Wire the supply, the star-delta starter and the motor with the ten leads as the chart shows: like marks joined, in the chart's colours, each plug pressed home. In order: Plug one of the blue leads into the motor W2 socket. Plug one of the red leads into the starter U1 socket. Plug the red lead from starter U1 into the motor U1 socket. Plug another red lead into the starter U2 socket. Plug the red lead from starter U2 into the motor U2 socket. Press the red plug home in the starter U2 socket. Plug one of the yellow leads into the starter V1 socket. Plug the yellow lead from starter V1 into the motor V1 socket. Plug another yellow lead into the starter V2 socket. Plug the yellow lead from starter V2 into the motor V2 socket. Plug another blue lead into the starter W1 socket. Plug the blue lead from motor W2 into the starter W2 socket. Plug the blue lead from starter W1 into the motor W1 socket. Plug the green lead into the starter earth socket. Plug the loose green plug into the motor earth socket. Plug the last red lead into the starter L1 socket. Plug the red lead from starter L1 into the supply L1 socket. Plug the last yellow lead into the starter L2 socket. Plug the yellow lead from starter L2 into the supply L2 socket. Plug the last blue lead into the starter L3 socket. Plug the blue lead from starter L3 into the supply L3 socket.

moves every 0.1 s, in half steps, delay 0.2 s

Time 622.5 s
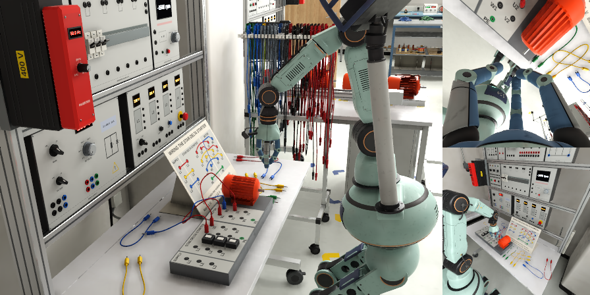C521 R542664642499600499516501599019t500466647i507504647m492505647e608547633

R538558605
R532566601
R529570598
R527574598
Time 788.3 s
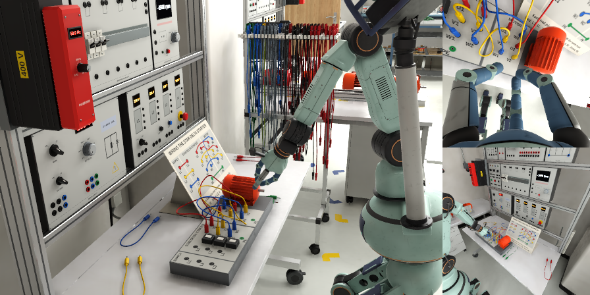C521 R530674620451583528543495590019t500466647i507504646m491505647e610550610

R535494621489508495500
R538496618487512494500
R535500613487514496500
R536510609487512494500
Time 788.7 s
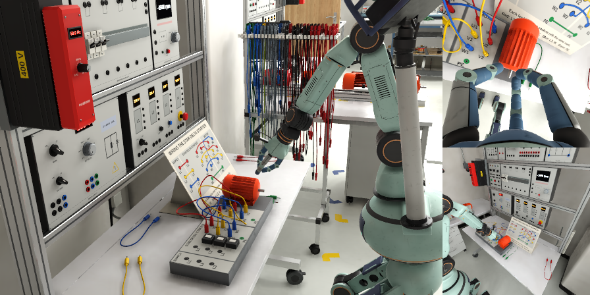C521 R535672643452584523545501589019t500466647i507504646m491505647e613549613

R536522603486508492500
R533546587484498483500
R527574564483486474500
R517590532484472462500
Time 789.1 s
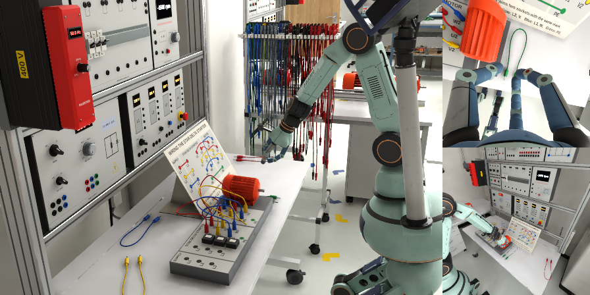C521 R542674667457589517552509585019t500466647i507504646m491505647e611551621

R511594505488462455500
R506588493497462455500
R505580491501466461500
R504562495503478476500
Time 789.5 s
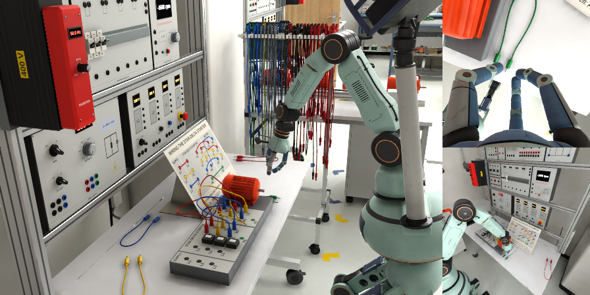C521 R547695675485599499534506594019t500466647i507504646m491505647e592566639

R501544496
R501522496
R501508498
hold
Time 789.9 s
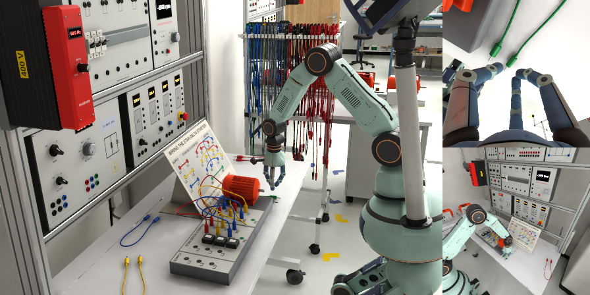C521 R548706674500600499522501598019t500466647i507504646m491505647e586573642

hold
R489520503
R477542506500498500500
R482546505
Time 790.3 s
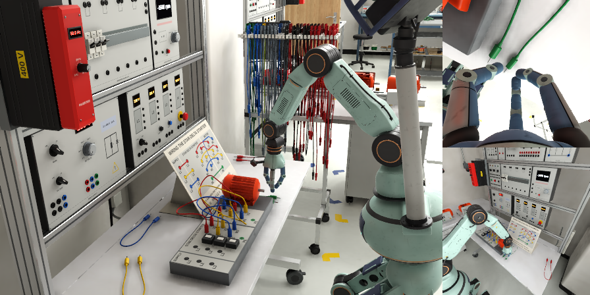C521 R548708674500600500522500598019t500466647i507504646m491505647e585573642

R494538500
R500528500
R500520500
R500512500
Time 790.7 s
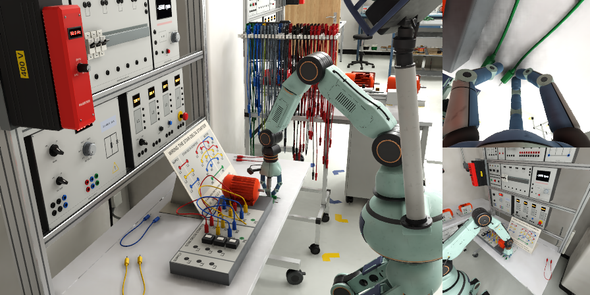C521 R545717674500600499521500598019t500466647i507504646m491505647e580580645

Ri500501501m500501501
Ri501502501m499502501
Rt500501500i501502502m499502502
Rt500505500i497499500m504498500
hold
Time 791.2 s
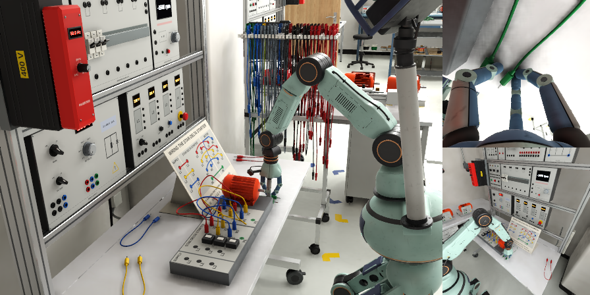C521 R545718674500600500521500598018t500466646i507503646m492504646e579581646

Rt500505500i497499500
R501512498t500505500m504499500
R501514496t500505500
Rt500505500
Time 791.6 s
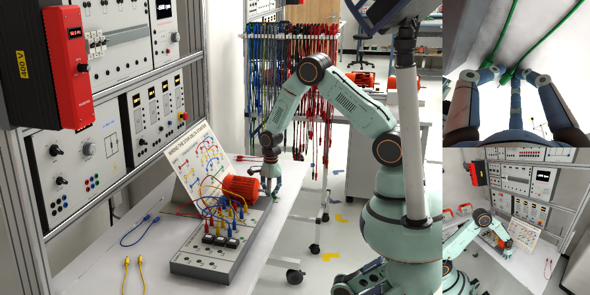C521 R545718675500600500521500598012t500472646i506502647m493503647e579581646

R501514496t500505500
R501510498t500502499i495498498m505498498
R501506498t500506497i490495494m510495494
R501504498t500509495i485492490m515492490
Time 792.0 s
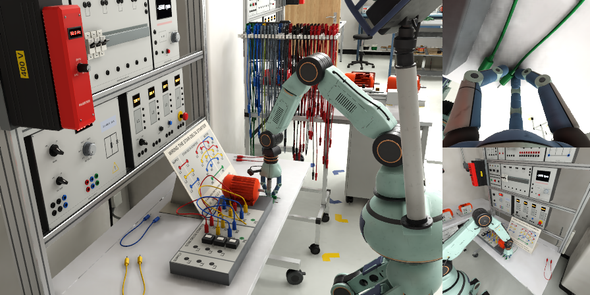C521 R545718675500600500521500598009t500476647i506502647m493503647e579581646

R501500498t500509496
R501492498t500509497
R501484498i485494491
R500476500
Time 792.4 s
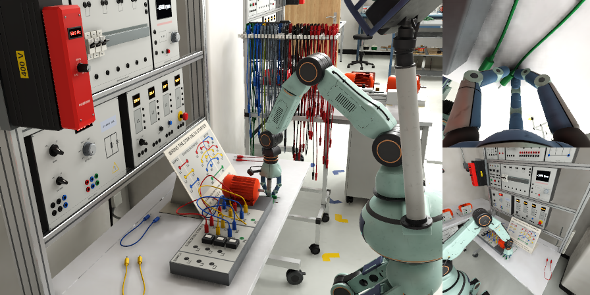C521 R545717674500600500521500598007t500478645i505501646m494502646e580581645

R500470500
R500468500
R500470500m515492491
R500482500
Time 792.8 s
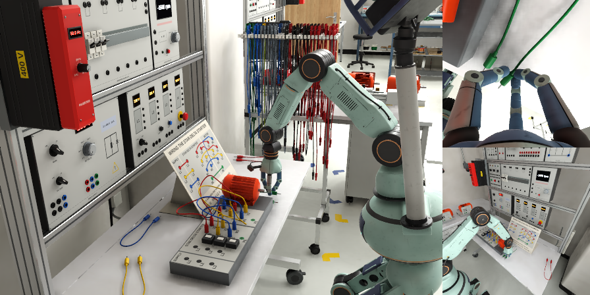C521 R545712674500600500521500598006t500478646i505501646m494502646e582578644

R500494500
hold
Ri485493491
hold
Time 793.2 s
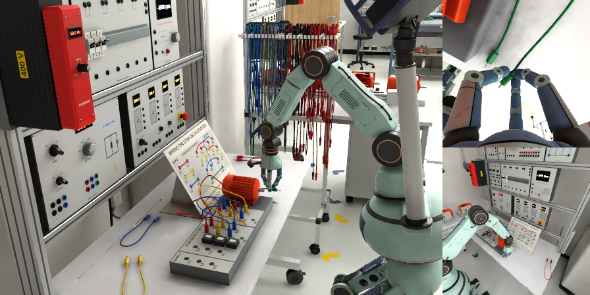C521 R545709674500600500521500598006t500478646i505501646m494502647e583575642

hold
R502476499t500515493i478490484m522488484
R505438497500496500500t500516492i477489482m524487482
R512400487500494500500
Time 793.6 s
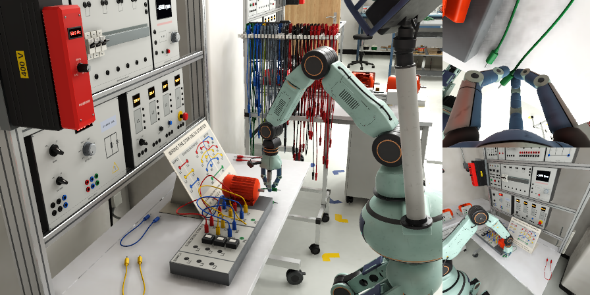C521 R545707674500600500521500598006t500478646i505500646m494502647e584574642

R521370471500494500500t500516493i477489482
R530350457501494502500
R537342444505492506500
R540340443507492511500
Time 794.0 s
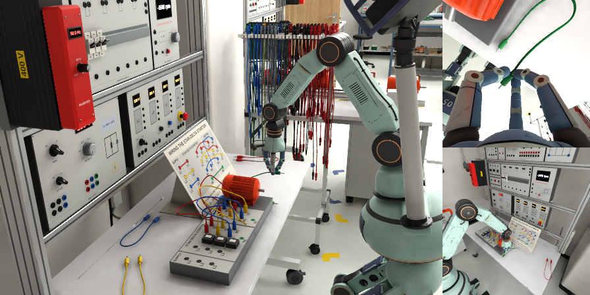C521 R550680669498600501517499599005t500479645i504500646m494502647e600558629

R539340447509492513500
R531342459509490513500
R520342475510490515500
R511340491511490518500
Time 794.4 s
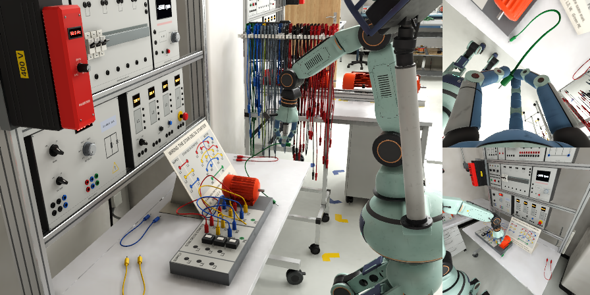C521 R557650659489599507511494599005t500479645i504500646m494502647e622547612

R506340500514490517500
R503338505512490514500
R502338507511490512500
R497342503508490509500
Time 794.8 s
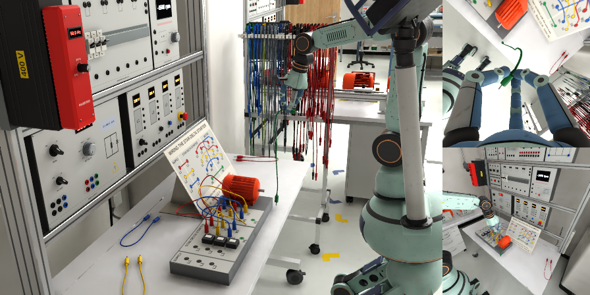C521 R559615657475596515505486599005t500479645i504500646m494503647e642545597

R491346495505490506500
R483366487503490503500
R476394476501488502500
R467430463501488504500
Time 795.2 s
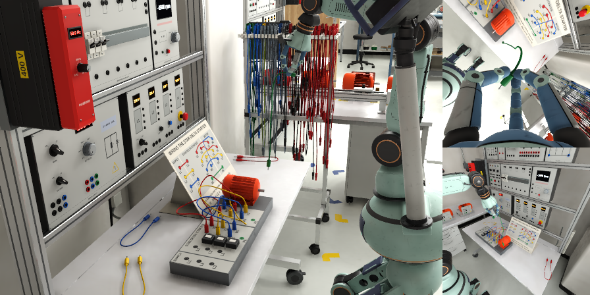C521 R558577656468593518498481598005t500479645i504500646m494503647e643545595

R459464450500488506500
R449486439498488508500
R442496428497486512500
R433500417497486518500
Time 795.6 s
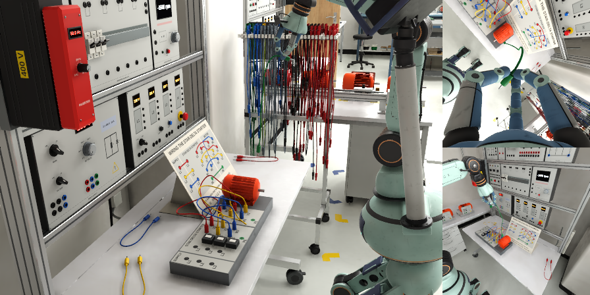C521 R549567646463592515490480597005t500479645i504500646m494503647e643545600

R426502405495486524500
R417502392493484525500
R411502384491484522500
R406504380489484516500
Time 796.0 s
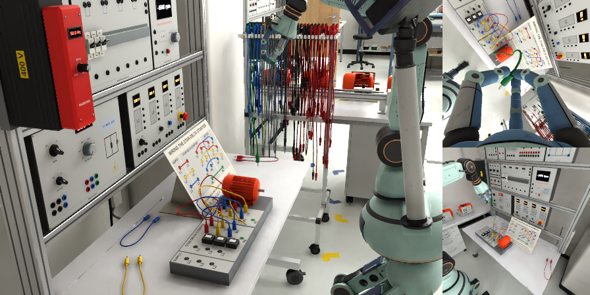C521 R535567628451587509483480597005t500479645i504500646m494503647e645545604

R403502377487484509500
R403502377489486503500
R406502380489486501500
R412508388491486502500
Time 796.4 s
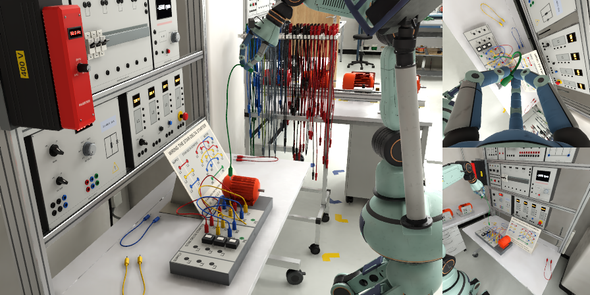C521 R516567601443582497475485596005t500479645i504500646m494503647e635545610

R421520401493486502500
R428542412496488501500
R437566423498490501500
R445590433498490501500
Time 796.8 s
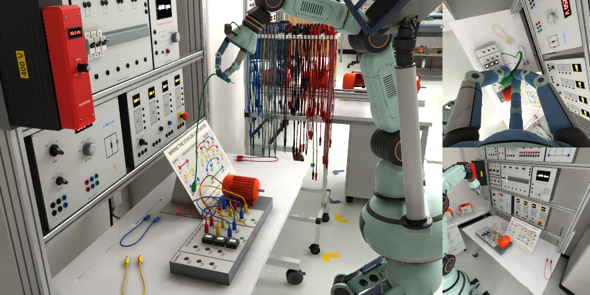C521 R498570578444582488465490593005t500479645i504500646m494503647e613549606

R455606447498490501500
R464614460499492502500
R474612469499494502500
R483600478499496502500
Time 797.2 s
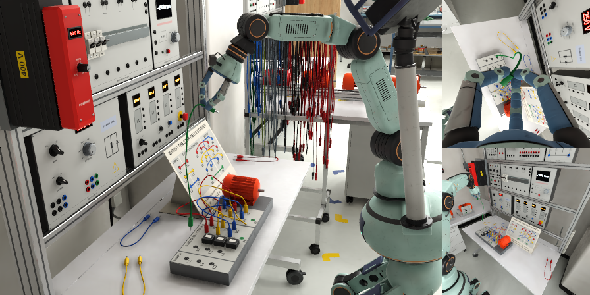C521 R486594563445582484459491591005t500479645i504500646m494503647e602553600

R490582491
R497558497500498500500
R500532500
R499514502
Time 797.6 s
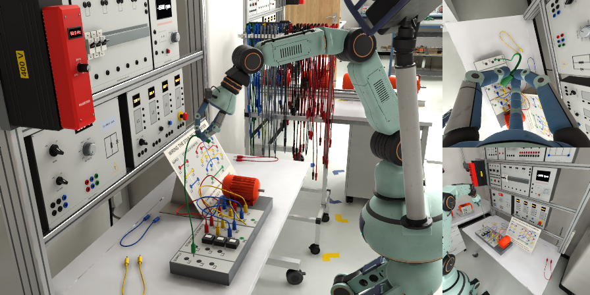C521 R484610560445582483457490590005t500479645i504500646m494503647e600554600

hold
hold
hold
hold
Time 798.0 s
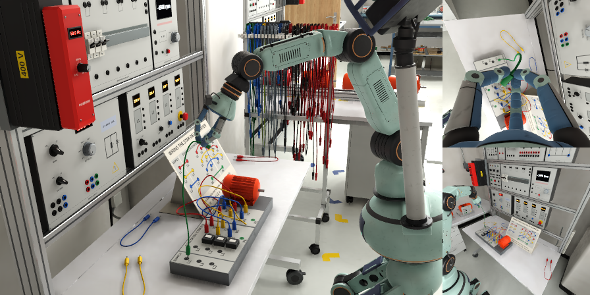C521 R484613560446582482456490590005t500479645i504500646m494503647e599554599

R513518506486502504500
R525540516472508510500
R542562527465520519500
R554578531463530525500
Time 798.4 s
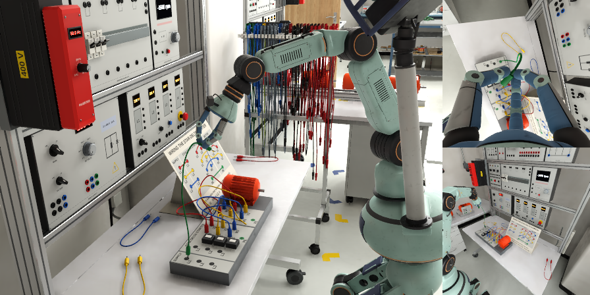C521 R486618561442578476459498591005t500479645i504500646m494503647e603552602

R561588535471534529500
R561590535478536531500
R555592525485536531500
R552598522493540529500
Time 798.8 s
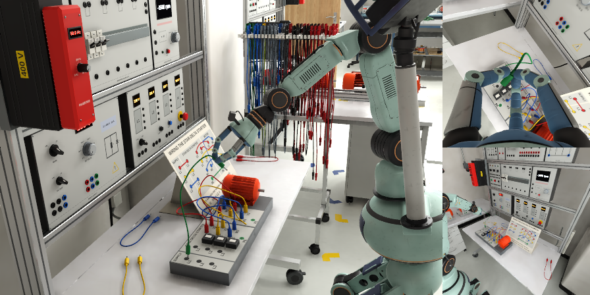C521 R496633567424560475478513597005t500479645i504500646m494503647e612549606

R550600515509542526500
R549602510526544524500
R548606508540538528500
R546606505545530530500
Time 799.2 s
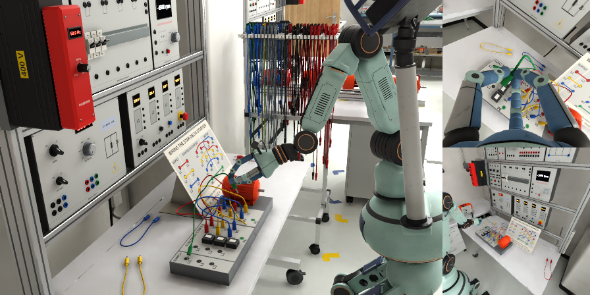C521 R509656573409540504508509599005t500479645i504500646m494503647e599555596

R545604503540518528500
R539604503531508524500
R514606510517502513500
R486600512
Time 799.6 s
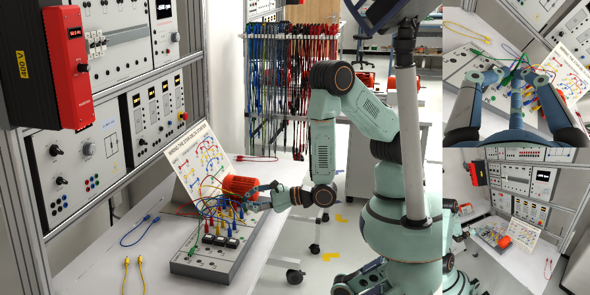C521 R517675575405519525523486596005t500479645i504500646m494503647e579574576

R473572515
R472542510500500500500
R482518505
R494506500
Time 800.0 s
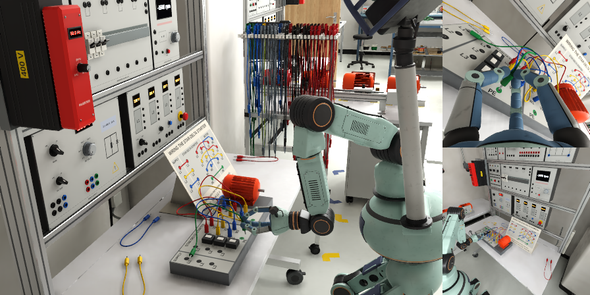C521 R514694578405514527524483595005t500479645i504500646m494503647e563599569

hold
hold
R500508508
R498516514
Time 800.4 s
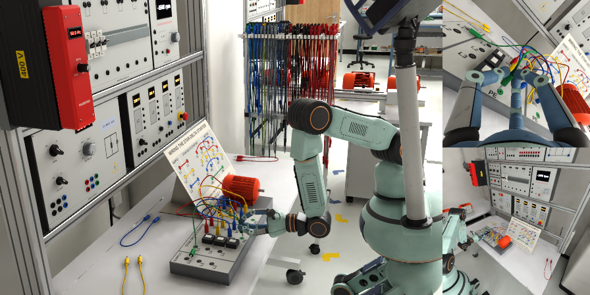C521 R513694578405514526524483596005t500479645i504500646m494503647e563600569

R497516512
R494510507
hold
R498504501
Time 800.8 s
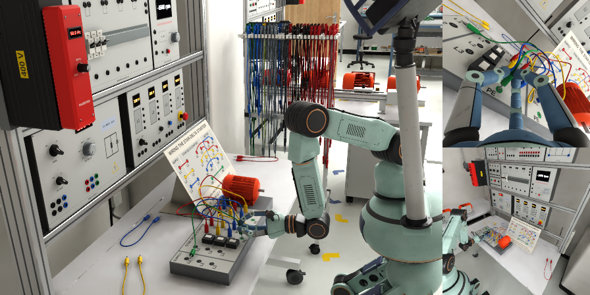C521 R512697581405514526524483596005t500479645i504500646m494503647e560603571

R499504502
R500504500
hold
hold
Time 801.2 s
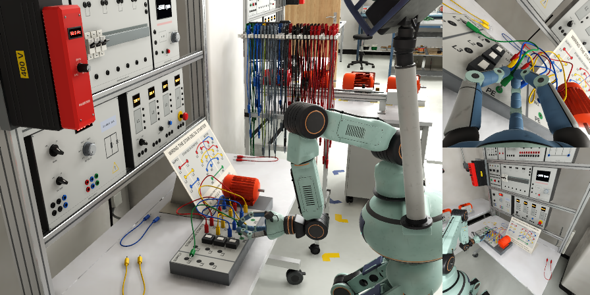C521 R512698581405514526524483596005t500479645i504500646m494503647e560604571

hold
hold
hold
hold
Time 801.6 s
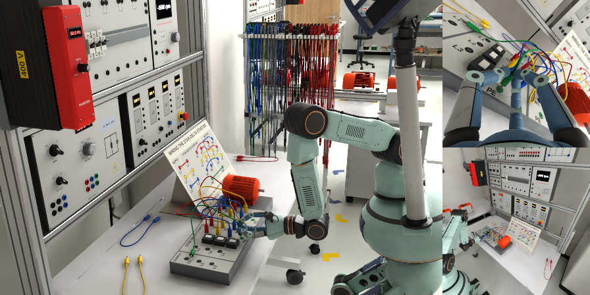C521 R512698581405514526524483596005t500479645i504500646m494503647e560604571

hold
R502502501t500518491i474487478m527485478
Rt500521489i470485474m530483474
R504502501t500522488i470485473m531483472
R504500499
R506500500
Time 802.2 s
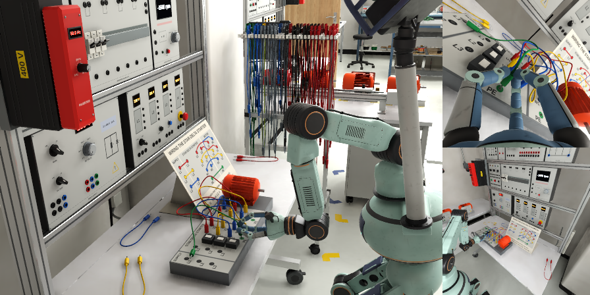C521 R512699581405514526524483596005t500480645i504500646m495502647e560604571

R508502500
R509504498501500498500
R509504498499500496500i470485473
R508504500
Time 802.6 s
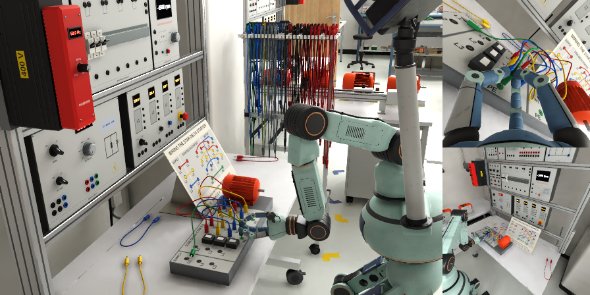C521 R514699581405514526524483596004t500480645i504500646m495502647e560605570

R506504500498500493500
R502504501496500486500
R500502500495500482500
R500502500498500487500
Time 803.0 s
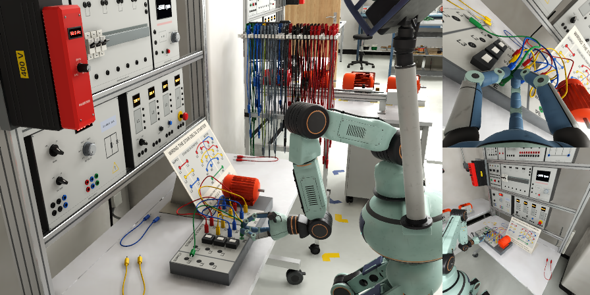C521 R515700581405519526523483596004t500480645i504500646m495502646e561603570

hold
hold
R499500502t500524487i467484469m533482469
R499500504t500526485i465483465m535481465
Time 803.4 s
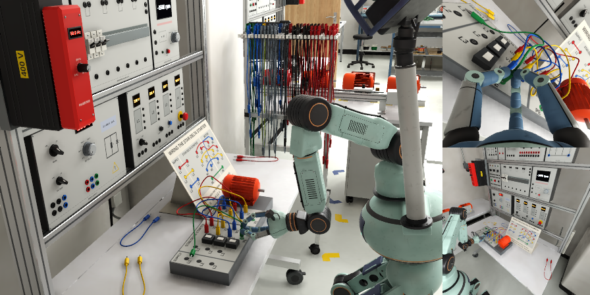C521 R515700581407526526522483596004t500480645i504500646m495502646e562598572

R499502504i465482464m535481464
R499504502499500498500t500526484
R499508502498500491500
R499512504498500487500
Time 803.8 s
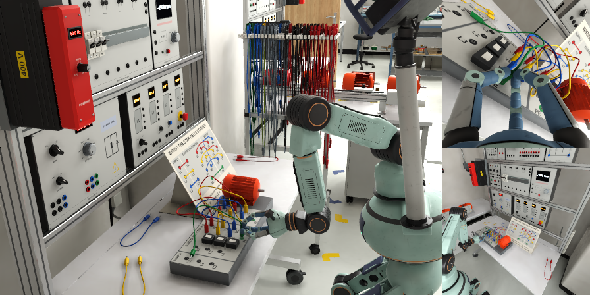C521 R514700581407526526522483596004t500480645i504500646m495501646e562598572

R499514502497500491500t500526485
R500516500
R499514502501500496500
hold
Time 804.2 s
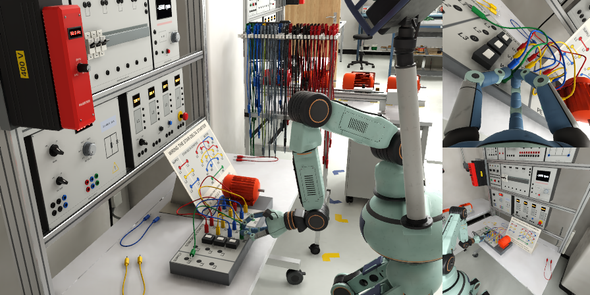C521 R514702581408532525521484597003t500481644i504500646m495502646e563596573

hold
R499510502
R499512502
hold
hold
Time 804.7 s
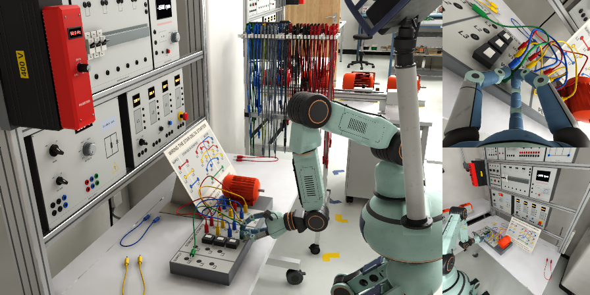C521 R514702581409532525521484597003t500481644i504500646m495502646e562597573

R499506502
R499500502
hold
hold
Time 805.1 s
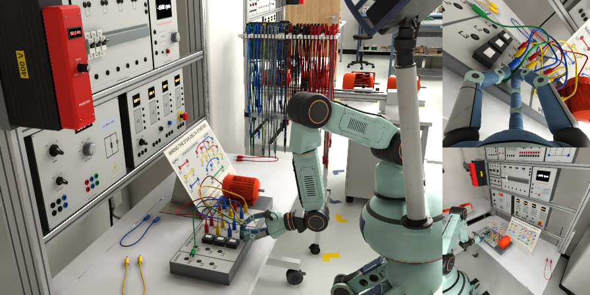C521 R514702581409532525521484597003t500481644i504500646m495502646e563597573

Rt500509495i479490483m522489483
Rt500484499i503504500m496503500
Rt500486498i503504501
Rt500486498
Rt500492501
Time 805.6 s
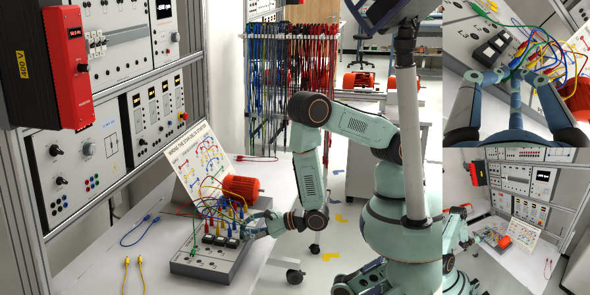C521 R514702582409533525521483596010t500474643i506500646m493502646e563596574

Rt500498503i500501500
Rt500502504
hold
hold
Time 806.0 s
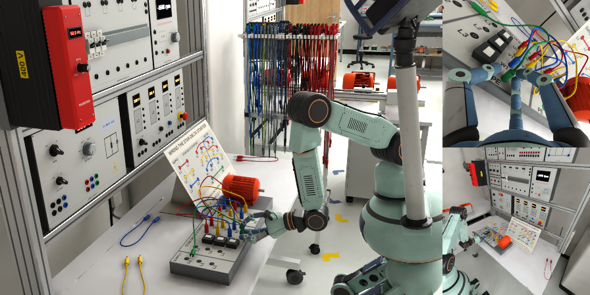C521 R514703581409533525521483596020t500464645i507504647m491504646e563596574

hold
hold
R509492498
R520482497
R526470495
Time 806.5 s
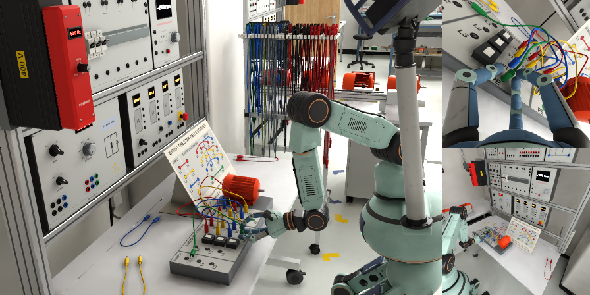C521 R514703581409533525521483596018t500466646i507504647m491504646e563596574

R529458492
R522448488
R511444484502500499500
R498438472514490489500
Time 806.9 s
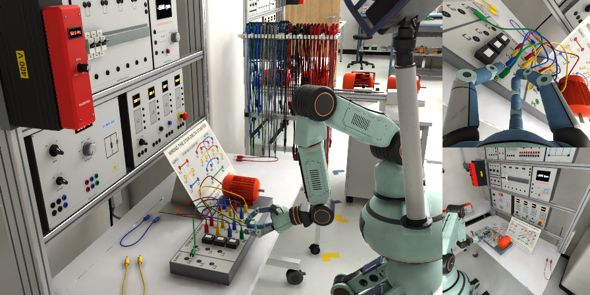C521 R520696580409533525520483596018t500466646i507504646m491504646e567590572

R489436461528478477500
R485444460538466470500
R482454463543456469500
R479460467544450471500
